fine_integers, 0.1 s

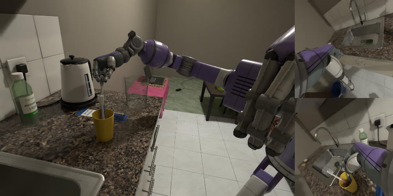R 529 -482 212, 41 75 -51, 87 -49 -2, 0, tips 15 37 124, 16 57 125, 6 44 69, -10 40 61. L 465 -12 293, 0 0 -100, -100 0 0, 96, tips 15 12 123, 21 -106 124, 4 -106 125, -13 -107 122. Camera 700 49 396, -51 -75 -42, -84 55 5
52883,-48189,21181,-20476,-11719,-11426,0,1521,3704,12384,1634,5710,12495,643,4389,6871,-1001,4037,6095,46451,-1249,29296,22229,-22192,-4,9600,1509,1202,12308,2107,-10567,12423,399,-10621,12529,-1252,-10689,12155

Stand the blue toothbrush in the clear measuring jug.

52830,-48111,26063,-20483,-11713,-11432,0,1627,4853,12001,1792,4660,12114,642,4389,6616,-1001,4089,5826,46432,-1246,29294,22222,-22199,-11,9600,1509,1202,12308,2107,-10567,12423,399,-10621,12529,-1252,-10689,12155
